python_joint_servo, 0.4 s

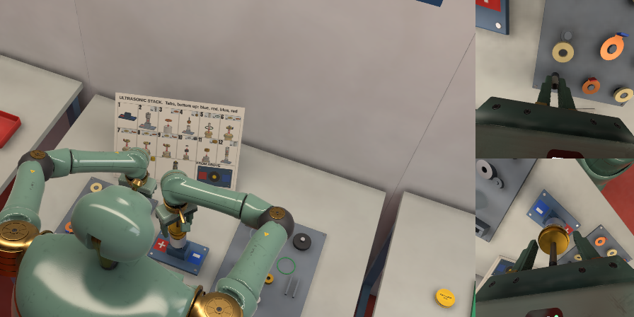R joints 88 13 -96 101 112 -102 67, 405 -2 156, 0 -1 -100, -80 60 0, 70. L joints 77 30 -98 79 100 -83 77, 515 178 36, 0 0 -100, 0 100 0, 14. Torso joints 337. Base. Camera -391 -360 1641, 59 15 -79, 33 -94 7
right.servo_j([1.542, 0.235, -1.675, 1.767, 1.950, -1.772, 1.172])
right.gripper.move(0.070)
left.servo_j([1.352, 0.527, -1.708, 1.384, 1.743, -1.448, 1.338])
left.gripper.move(0.014)
torso.move(0.337)
base.move(0.000, 0.000, 0.000)

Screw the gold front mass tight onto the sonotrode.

right.servo_j([1.644, 0.245, -1.652, 1.803, 2.071, -1.809, 1.203])
left.gripper.move(0.010)
base.move(0.000, 0.000, -0.001)
